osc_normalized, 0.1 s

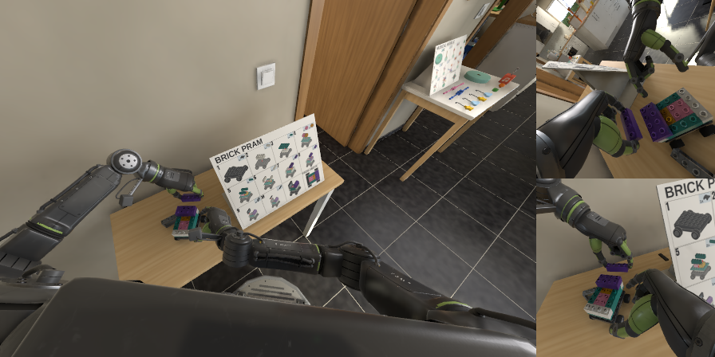R 295 258 854, -6 72 -69, 99 11 3, 52, tips 15 1 124, 15 93 126, 7 43 74, -10 40 66, -22 39 60. L 390 322 871, 10 2 -100, -18 98 0, 38, tips 15 -11 125, 15 -84 125, 7 -45 63, -10 -43 56, -22 -42 51. Base. Camera 95 10 1424, 59 6 -81, 11 -99 0

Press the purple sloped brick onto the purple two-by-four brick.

[0.040, 0.030, -0.035, -0.003, 0.016, 0.026, -0.01, 0.001, 0.024, 0.000, 0.007, -0.015, 0.000, 0.000, 0.000, 0.000, 0.000, 0.000, 0.000, 0.000, 0.000, 0.000, -0.093, 0.005, 0.047, -0.001, 0.005, -0.025, 0.52, 0.000, 0.000, 0.000, 0.000, 0.000, 0.000, 0.000, 0.000, 0.000, 0.000, 0.000, 0.000, 0.000, 0.000, 0.000, 0.000, 0.000, 0.000]
